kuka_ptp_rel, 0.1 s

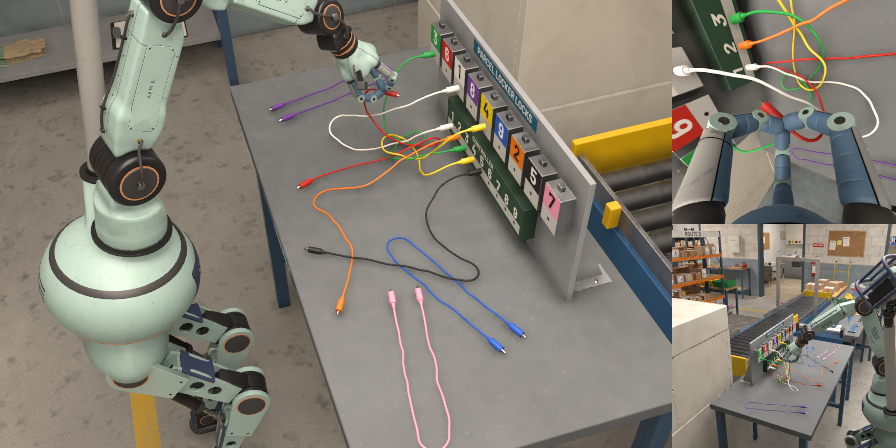R joints -17 8 108 -26 26 -104, 530 123 1017, 52 0 -85, -66 64 -39, 0, tips 0 -8 130, 8 2 134, -8 2 134. Torso joints 218. Base. Camera 71 -1322 2088, 16 70 -70, 96 -28 -6

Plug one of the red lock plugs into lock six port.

PTP_REL {A1 0.10, A2 0.98, A3 -1.04, A4 -4.66, A5 -1.67, A6 -3.18}
GRIP(0.8)
